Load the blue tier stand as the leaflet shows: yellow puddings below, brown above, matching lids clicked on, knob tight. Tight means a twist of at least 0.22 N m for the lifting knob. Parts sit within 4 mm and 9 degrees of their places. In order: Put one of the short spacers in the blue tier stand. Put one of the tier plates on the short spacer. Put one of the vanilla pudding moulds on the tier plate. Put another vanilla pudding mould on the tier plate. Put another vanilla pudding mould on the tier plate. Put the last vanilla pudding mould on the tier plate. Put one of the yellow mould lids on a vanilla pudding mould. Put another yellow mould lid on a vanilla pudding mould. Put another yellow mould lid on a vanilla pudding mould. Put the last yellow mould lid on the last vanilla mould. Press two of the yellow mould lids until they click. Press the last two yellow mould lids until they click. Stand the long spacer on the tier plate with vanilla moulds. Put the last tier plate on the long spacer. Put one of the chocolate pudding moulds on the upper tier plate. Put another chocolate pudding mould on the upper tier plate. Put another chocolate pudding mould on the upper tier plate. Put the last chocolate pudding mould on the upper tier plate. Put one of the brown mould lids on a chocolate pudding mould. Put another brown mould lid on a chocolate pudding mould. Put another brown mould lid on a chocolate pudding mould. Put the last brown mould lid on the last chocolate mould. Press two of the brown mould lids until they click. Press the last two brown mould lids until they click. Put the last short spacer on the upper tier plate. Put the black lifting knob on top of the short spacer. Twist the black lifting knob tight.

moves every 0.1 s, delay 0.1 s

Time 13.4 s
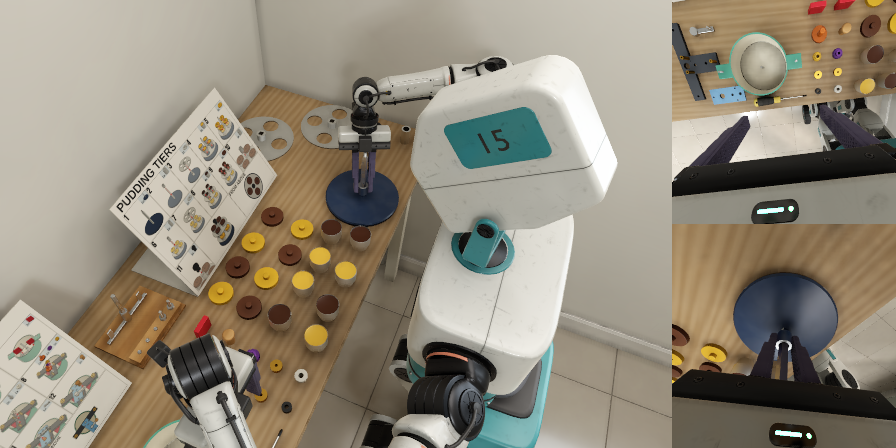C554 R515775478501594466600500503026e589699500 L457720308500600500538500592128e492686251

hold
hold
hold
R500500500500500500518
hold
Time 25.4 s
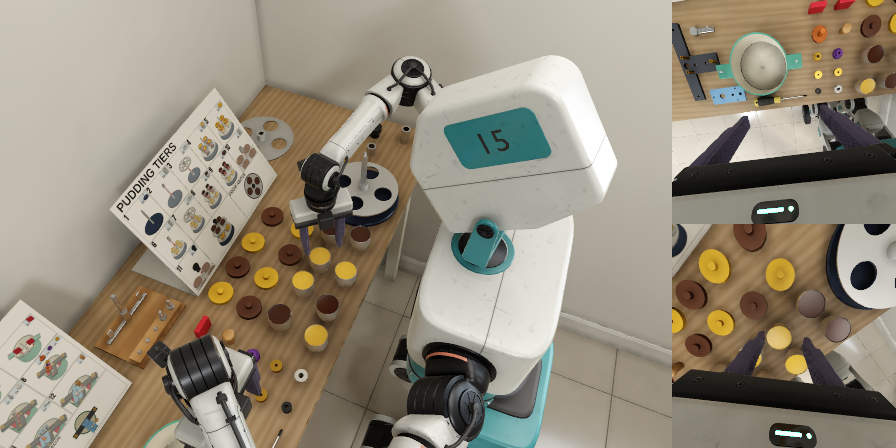C554 R489765424501600500596499529068e536687482 L457720308500600500538500592128e492686251

hold
hold
R500500500
hold
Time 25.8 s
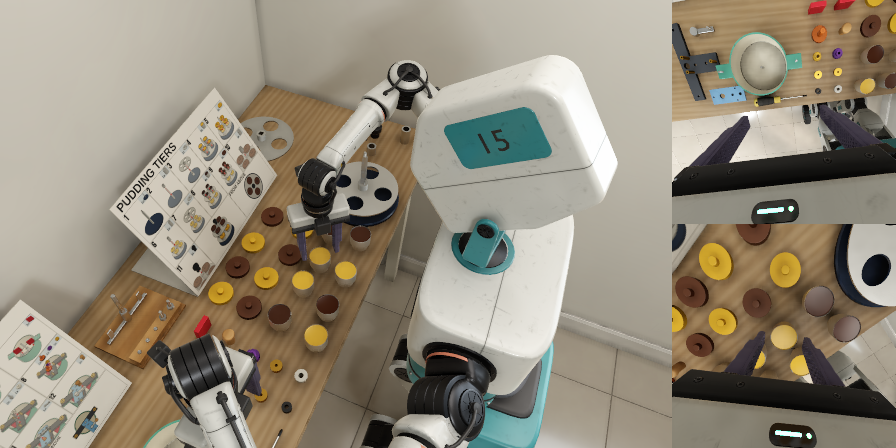C554 R488767424500600500596500529068e535688481 L457720308500600500538500592128e492686251

R500505500
R500514500
R501519500
R501518500
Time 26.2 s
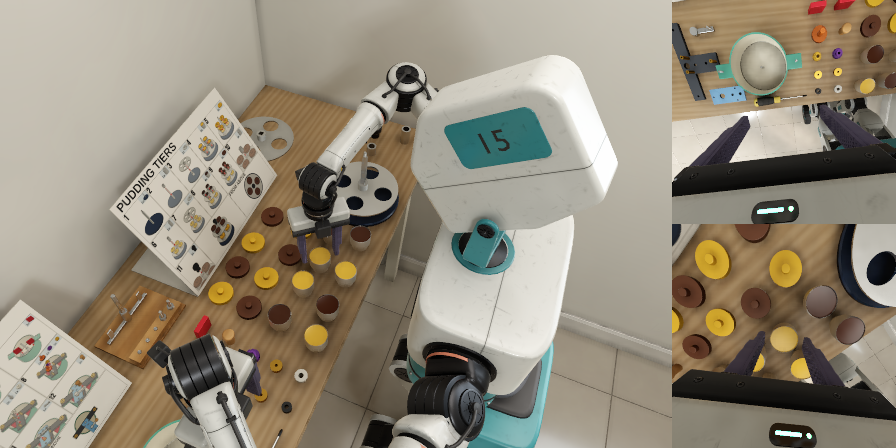C554 R488772424500600500596500529068e534691481 L457720308500600500538500592128e492686251

R500511500
hold
R500501500
R500500500500500500460
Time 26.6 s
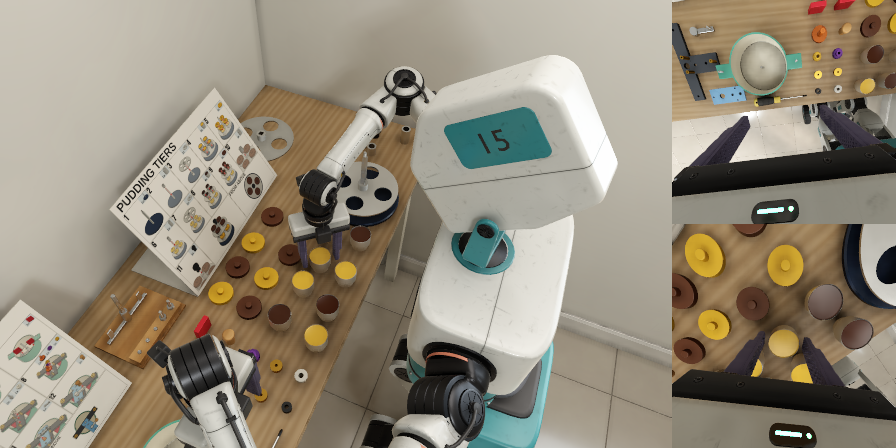C554 R488775423500600500596500529068e534692481 L457720308500600500538500592128e492686251

R500500500500500500460
R500500500500500500460
R500500500500500500460
R500500500500500500490
R500500500500500500490
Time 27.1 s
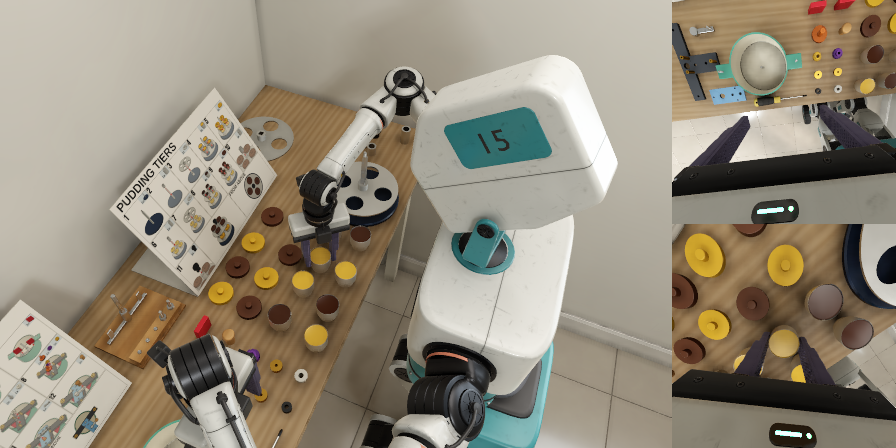C554 R488775424500600500596500529051e534692481 L457720308500600500538500592128e492686251

R500498501500500500490
R501489503
R503478507
R507469515
R511463524e525480514
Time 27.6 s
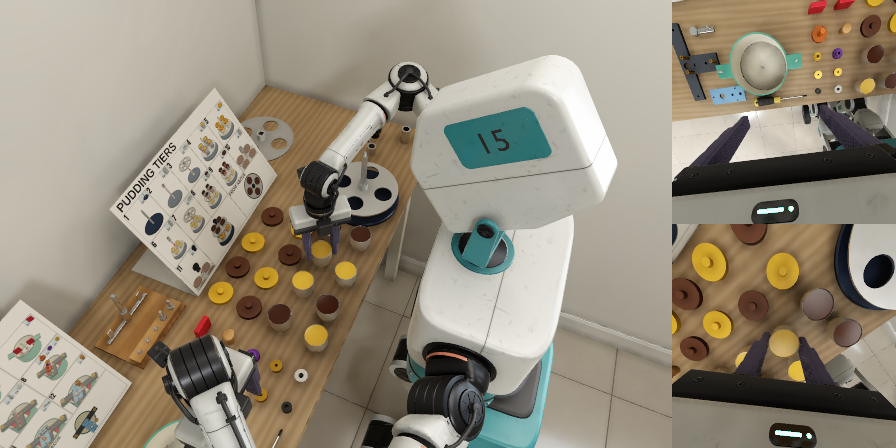C554 R490766427500600500596500529051e538689484 L457720308500600500538500592128e492686251

R515462530
R517463533
R517465535
R517467537
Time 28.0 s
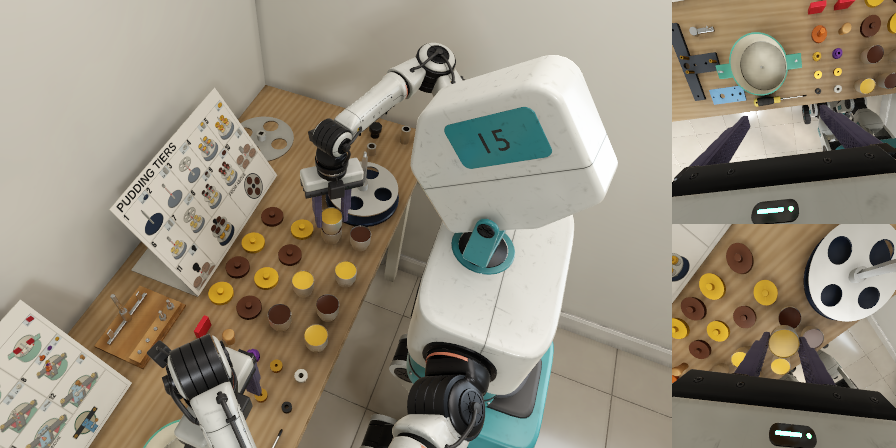C554 R496750442499600499596501529051e553683492 L457720308500600500538500592128e492686251

R518468538
R518468538
R518468538
R518468537e528496505
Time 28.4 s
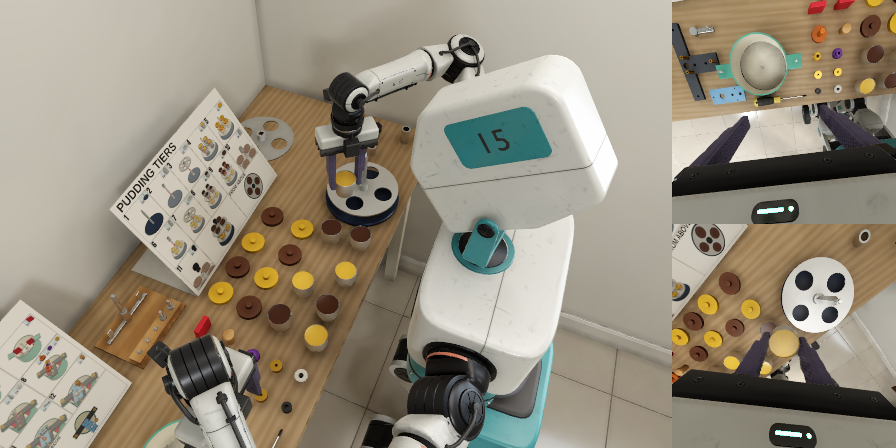C554 R505735458499600499596501530051e569682496 L457720308500600500538500592128e492686251

R518469538e526497504
R518470539e523499503
R519473541e522501502
R520479542e521504502
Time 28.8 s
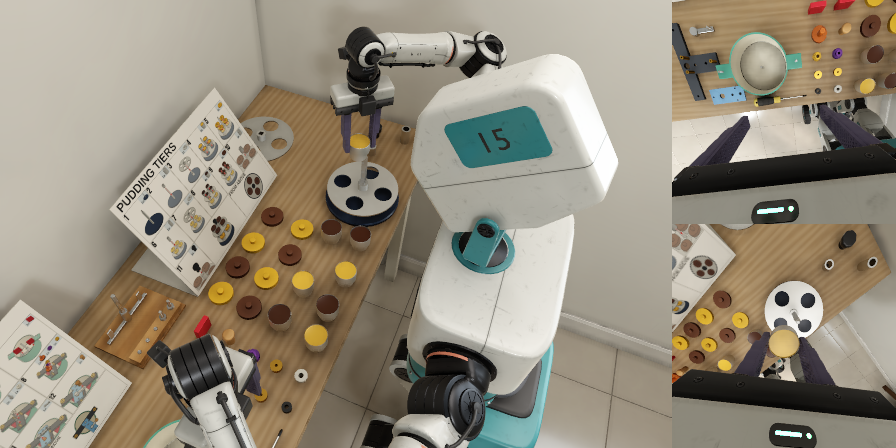C554 R513722475500600499596501530051e580682498 L457720308500600500538500592128e492686251

R519497541e522510503
R517517538
R512535527
R506546514
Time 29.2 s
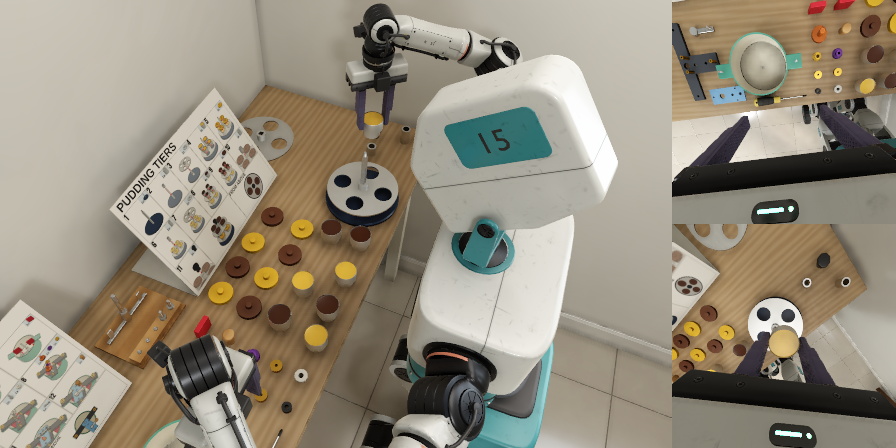C554 R520728491500600499596500529051e590688499 L457720308500600500538500592128e492686251

R503551505
R501552502
R500549500
R500544500
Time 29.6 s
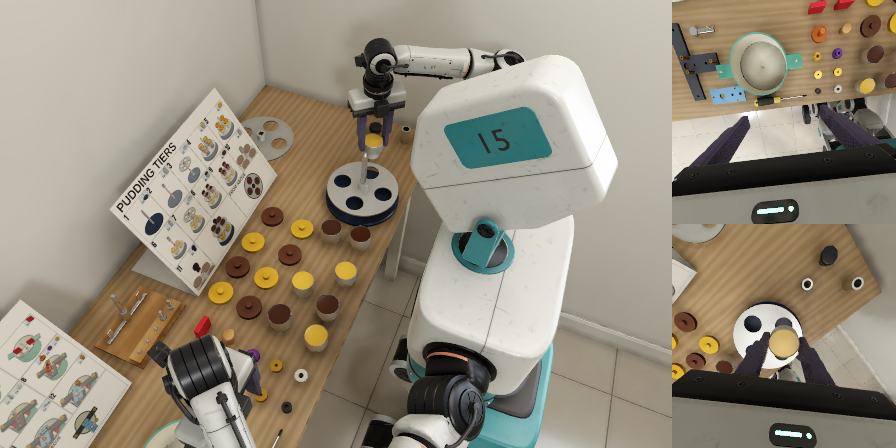C554 R521751492500600500596500530051e595695500 L457720308500600500538500592128e492686251

R500533500
R500521500
R500510500
hold
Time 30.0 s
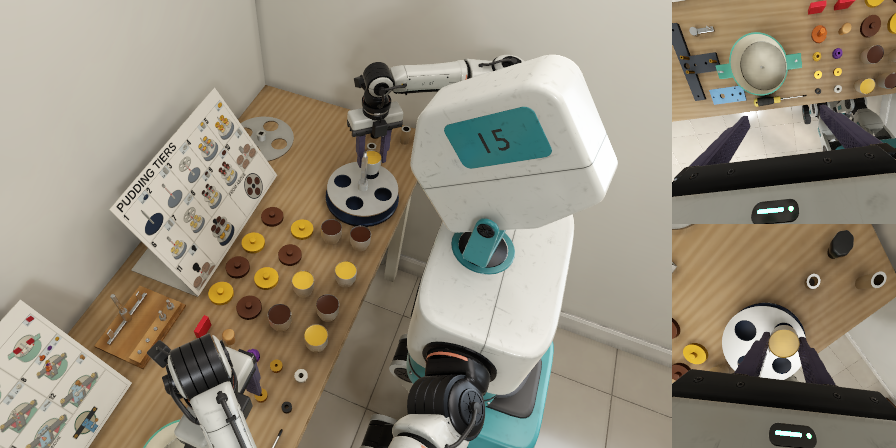C554 R521762493500600500596500529051e596698500 L457720308500600500538500592128e492686251

hold
hold
R500505499
R500511499
R501513499
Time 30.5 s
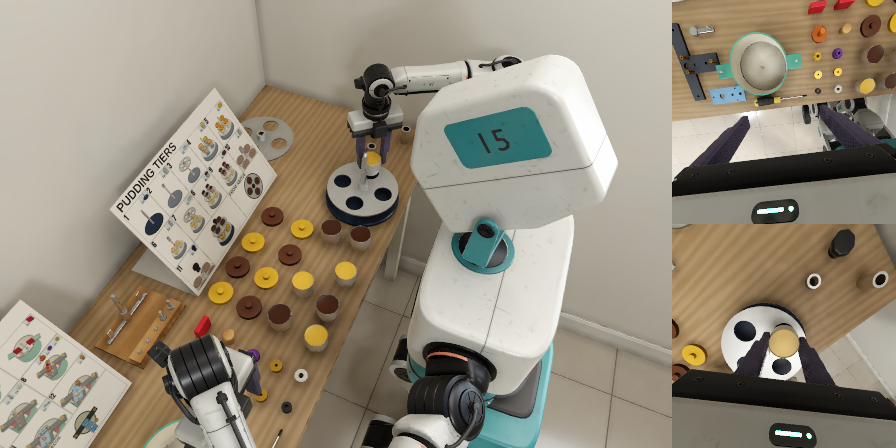C554 R521764492500600500596500529051e596698500 L457720308500600500538500592128e492686251

R500512500
R500510500
R500507500e500496499
Re500497500
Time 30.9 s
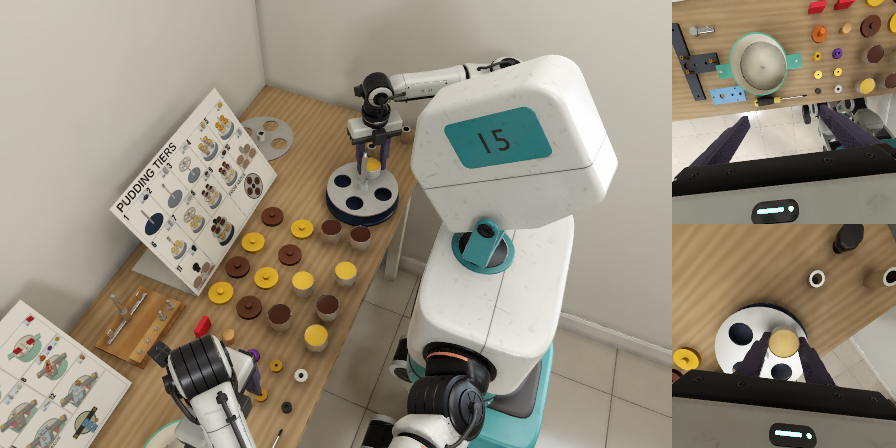C554 R521769492500600500596500529051e596698500 L457720308500600500538500592128e492686251

hold
R500500500
hold
R500500500500500500514
hold
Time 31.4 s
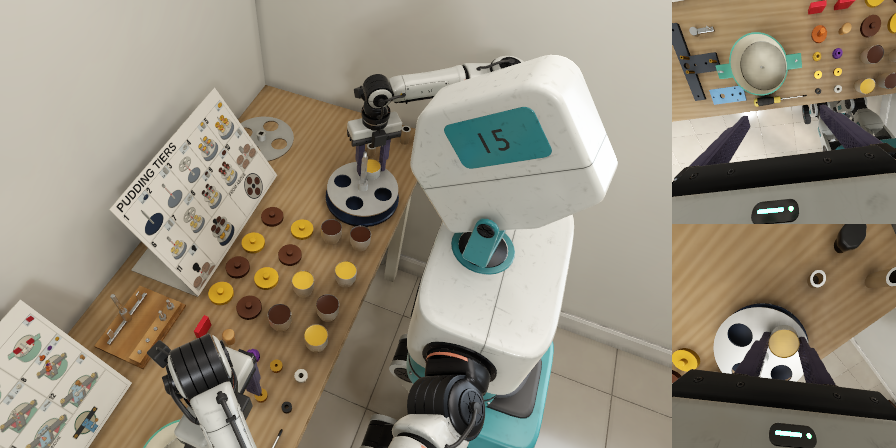C554 R521769492500600500596500529051e596698500 L457720308500600500538500592128e492686251

hold
hold
hold
hold
R500498500
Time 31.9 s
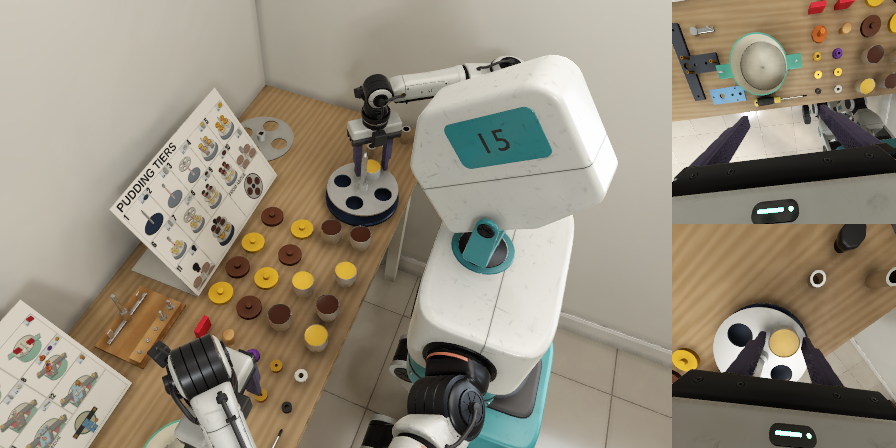C554 R521769492500600500596500529065e596698500 L457720308500600500538500592128e492686251

R500490500500501500500
R500479500500503500500
R500467499500504500500
R499458498500504500500
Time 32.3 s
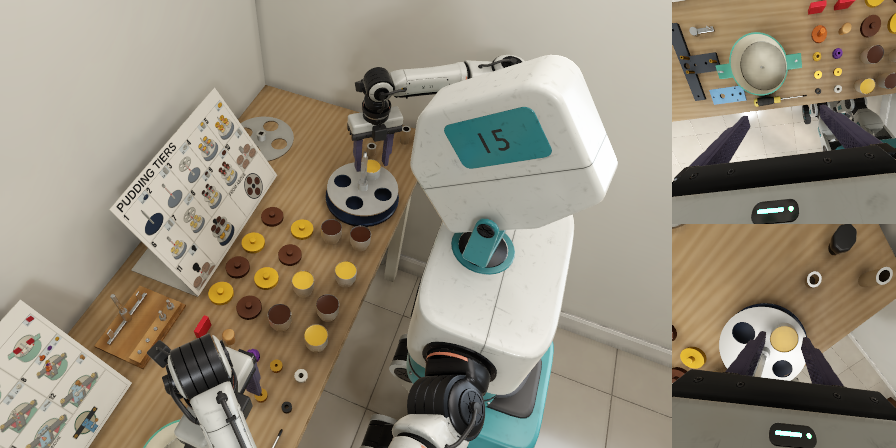C554 R521760492500600500597500526065e596697500 L457720308500600500538500592128e492686251

R496454495500505500500
R494454490500507499503
R489460481500508499500
R483469471500509500500e475481499
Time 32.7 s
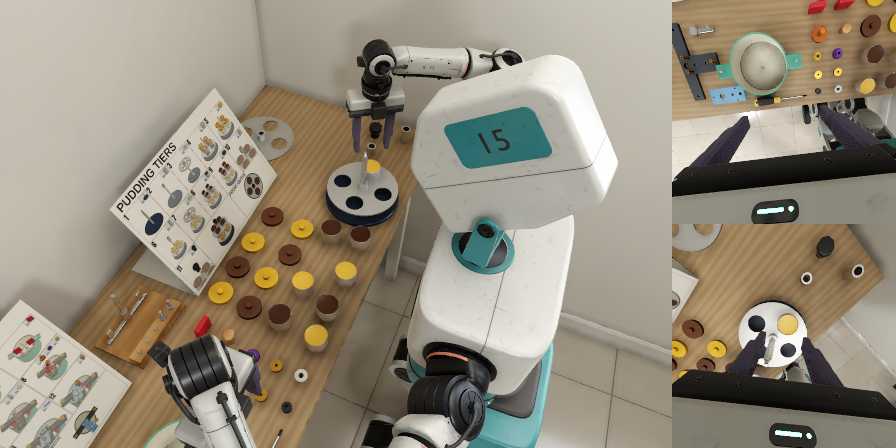C554 R518740487500600500599500516068e590692500 L457720308500600500538500592128e492686251

R479486464500509500500e472482498
R478503460500508500500e470487497
R478514459499507500500e470491496
R480517459499506500500
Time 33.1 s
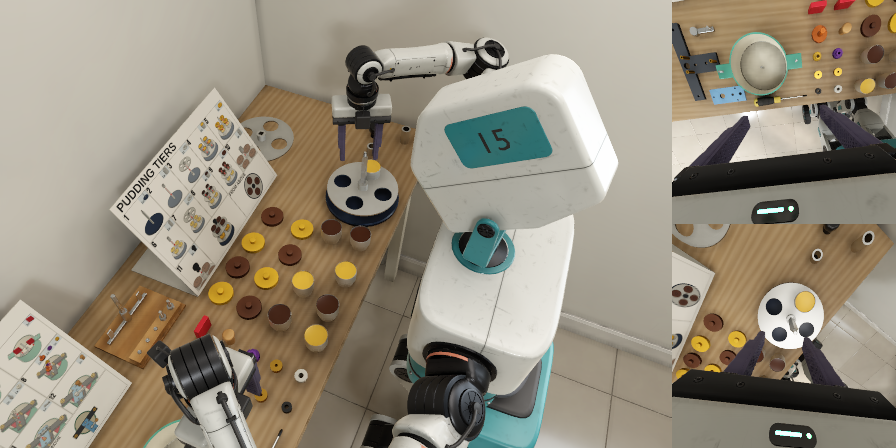C554 R509739470500600500600500503068e577685498 L457720308500600500538500592128e492686251

R483519457499506500500
R486520456500505501500
R490519456500505501500
R493518455499506501500
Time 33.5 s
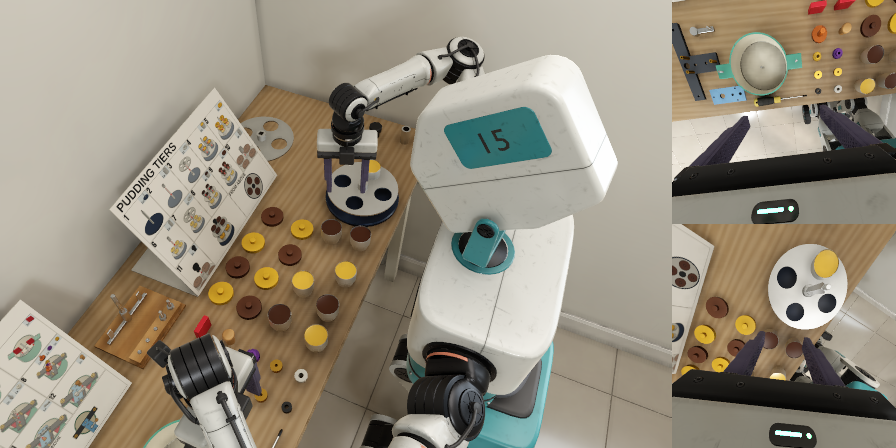C554 R502748451500600501600500495068e562684495 L457720308500600500538500592128e492686251

R497519454499506500500e471496489
R500519454499506500500e469497486
R502519455499507501500e470497484
R503519455499508501500e470499483
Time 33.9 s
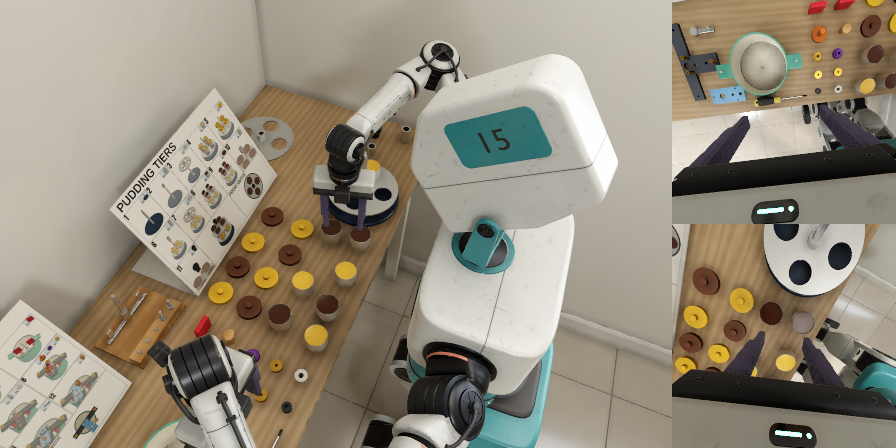C554 R502757430500600501599500484068e548682489 L457720308500600500538500592128e492686251

R503519459499506500500
R503520464499504500500
R502517475
R501513487
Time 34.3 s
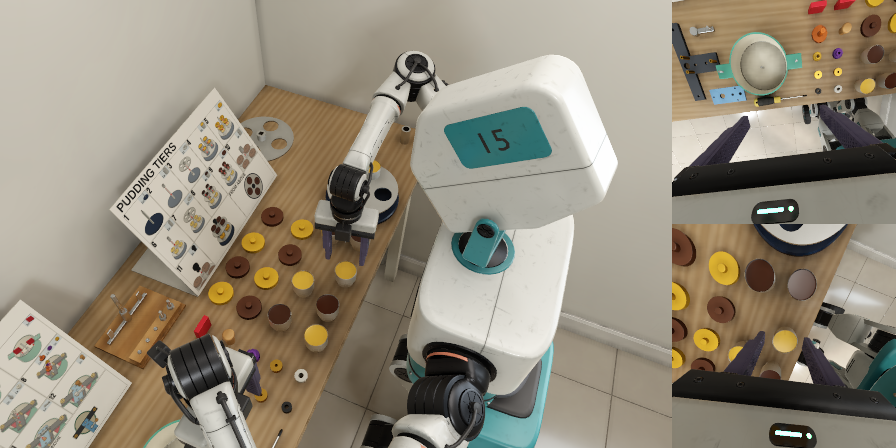C554 R503765415500600500597500478068e536684481 L457720308500600500538500592128e492686251

R500507495
hold
R500500500
hold
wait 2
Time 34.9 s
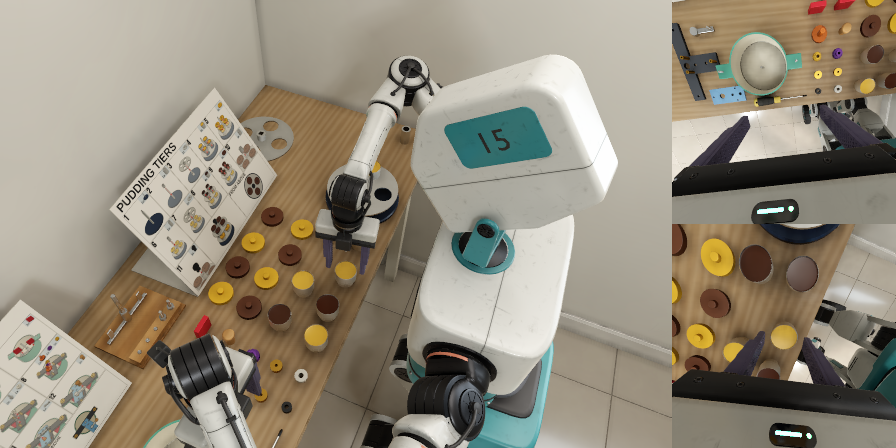C554 R503767414500600500598500478068e535685481 L457720308500600500538500592128e492686251

R500510500
R500519499
R500519499
R500514500
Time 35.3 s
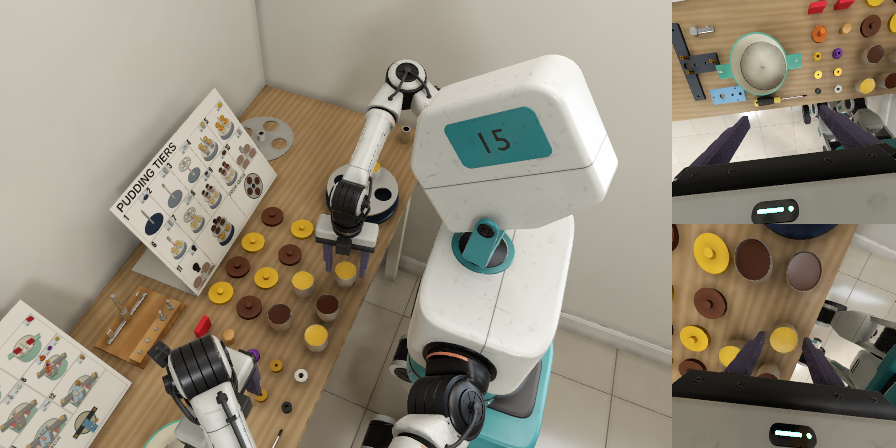C554 R503773413500600500598500478068e534688480 L457720308500600500538500592128e492686251

R500507500
R500502500
hold
R500500500500501500460
R500500500500501500460
